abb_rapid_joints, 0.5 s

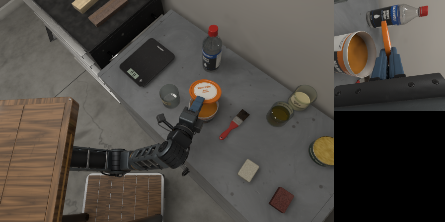R joints 79 25 11 116 58 -90 52, 512 -549 157, 87 -40 -27, 25 -10 96, 8. Torso joints 339. Camera 178 -544 932, 36 13 -92, 1 -99 -14
MoveAbsJ [79.3,24.7,11.5,116.2,57.9,-90.3,52.0], vmax, fine, tool0;
g_MoveTo 8.4;
Set_torso [339.1];

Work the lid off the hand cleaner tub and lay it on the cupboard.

MoveAbsJ [79.4,24.8,11.9,115.8,57.8,-89.5,51.9], vmax, fine, tool0;
g_MoveTo 0.0;
